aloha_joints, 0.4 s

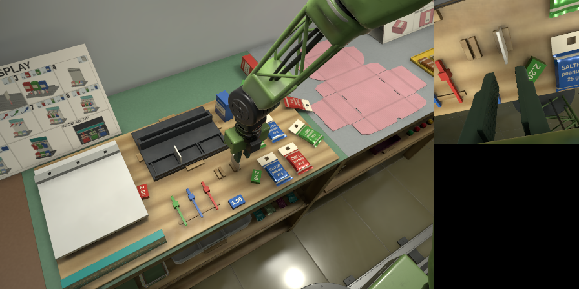R joints -8 27 130 0 23 13, 631 77 98, 0 0 -100, -10 -100 0, 22. Torso joints 554. Base. Camera 324 419 806, 45 -36 -82, -57 -82 5
[-0.134, 0.474, 2.273, 0.002, 0.395, 0.229, 0.21, 0.554, 0.000, 0.000, 0.000]

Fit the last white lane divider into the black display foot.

[-0.128, 0.542, 2.261, 0.003, 0.338, 0.214, 0.21, 0.554, 0.000, 0.000, 0.000]
